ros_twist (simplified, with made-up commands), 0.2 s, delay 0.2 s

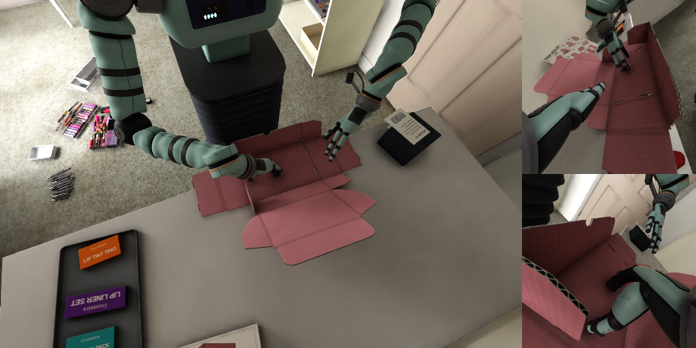R 391 -32 814, 1 1 -100, 7 100 1, 63, tips 12 1 104, 18 76 106, 4 77 105. L 388 218 870, 1 -3 -100, -56 83 -3, 25, tips 46 -87 62, 22 -120 81, 4 -128 85. Base. Camera 656 -141 1473, -38 15 -91, 36 93 0

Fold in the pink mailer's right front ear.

right_twist: {linear: {x: 0.000, y: 0.000, z: 0.000}, angular: {x: 0.00, y: 0.00, z: 0.00}}
right_gripper: {position: 0.048}
right_thumb: {thumb_x: -0.001, thumb_y: 0.009, thumb_z: 0.003}
right_index: {index_x: 0.000, index_y: -0.010, index_z: 0.000}
right_middle: {middle_x: 0.000, middle_y: -0.005, middle_z: 0.000}
left_twist: {linear: {x: 0.001, y: 0.004, z: 0.001}, angular: {x: 0.02, y: 0.02, z: 0.06}}
left_gripper: {position: 0.025}
left_thumb: {thumb_x: 0.000, thumb_y: 0.000, thumb_z: 0.000}
left_index: {index_x: 0.000, index_y: 0.000, index_z: 0.000}
left_middle: {middle_x: 0.000, middle_y: 0.000, middle_z: 0.000}
cmd_vel: {linear: {x: 0.000, y: 0.000}, angular: {z: 0.00}}
